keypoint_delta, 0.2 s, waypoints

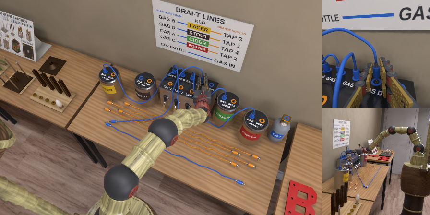R 169 1211 941, 11 17 98, 99 -1 -11, 17. Base. Camera 2242, -5 85 53, 100 6 0

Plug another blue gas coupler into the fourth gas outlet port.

R499508500516500498483500501 B500500500
